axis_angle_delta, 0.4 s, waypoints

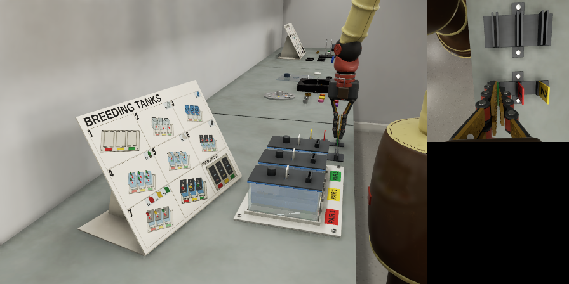R 289 -321 48, 0 1 -100, 100 -1 0, 2. Base. Camera 315 1013 479, 28 -90 -34, -95 -30 -1

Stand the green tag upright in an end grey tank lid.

position: 0.6 2.7 5.2; rotation: 0.92 0.38 -0.10 0.7; gripper: 0.0
base: 0.0 0.0 0.0
